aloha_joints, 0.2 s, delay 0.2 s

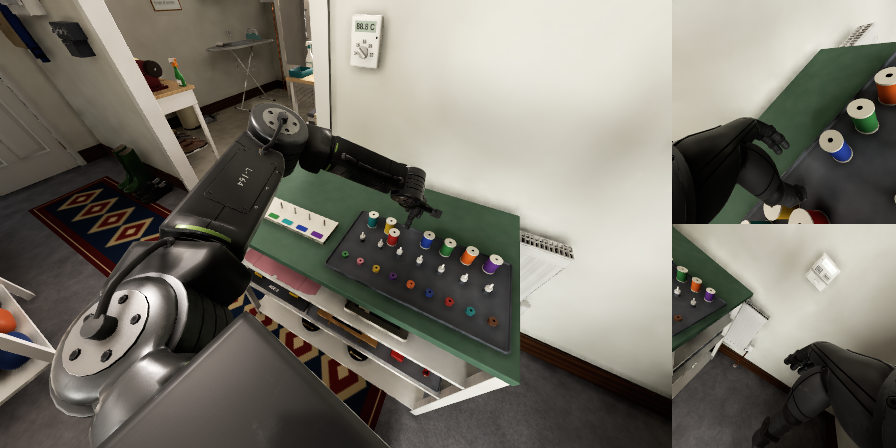R joints -65 75 93 125 87 -81 21, 375 -427 283, 0 0 -100, 100 0 0, 81, tips 13 -10 103, 18 89 104, 3 90 105, -11 90 102, -24 88 86. L joints 101 33 -122 87 62 -46 73, 633 160 86, 0 0 -100, -100 0 0, 50, tips 13 -8 105, 20 -70 106, 5 -71 105, -8 -34 56, -18 -33 50. Torso joints 739. Base. Head 38 46. Camera 117 48 561, 55 43 -72, 61 -79 0
[1.759, 0.572, -2.136, 1.524, 1.076, -0.798, 1.275, 0.62, 0.013, -0.008, 0.105, 0.020, -0.070, 0.106, 0.005, -0.071, 0.105, -0.008, -0.034, 0.056, -0.018, -0.033, 0.050, -1.138, 1.317, 1.623, 2.184, 1.527, -1.414, 0.364, 1.00, 0.013, -0.010, 0.103, 0.018, 0.089, 0.104, 0.003, 0.090, 0.105, -0.011, 0.090, 0.102, -0.024, 0.088, 0.086, 0.739, 0.000, 0.000, 0.000, 0.660, 0.800]

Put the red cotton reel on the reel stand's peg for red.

[1.768, 0.624, -2.143, 1.583, 1.051, -0.769, 1.254, 0.55, 0.013, -0.015, 0.104, 0.020, -0.067, 0.105, 0.005, -0.068, 0.105, -0.008, -0.034, 0.055, -0.018, -0.033, 0.050, -1.137, 1.317, 1.624, 2.185, 1.527, -1.415, 0.365, 1.00, 0.013, -0.010, 0.103, 0.018, 0.089, 0.104, 0.003, 0.090, 0.105, -0.011, 0.090, 0.102, -0.024, 0.088, 0.086, 0.739, 0.000, 0.000, 0.000, 0.658, 0.800]
